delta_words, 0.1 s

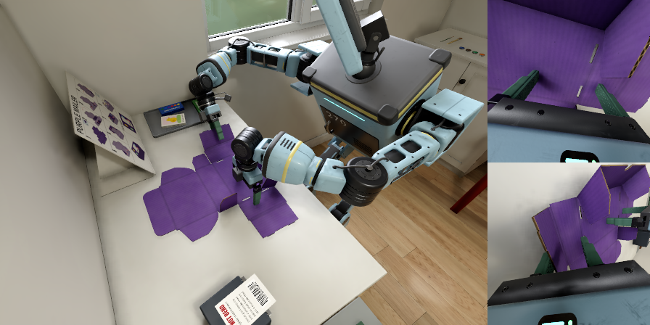R -107 647 759, 31 78 -55, 38 -63 -68, 46. L 2 677 522, 0 100 0, 50 0 -87, 109. Base. Camera 1512, -1 72 69, 100 1 0

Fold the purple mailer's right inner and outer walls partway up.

R right 9 up 10 near 18 tipaway 0 close 1 L down 10 tipaway 0 open 1 B500500500
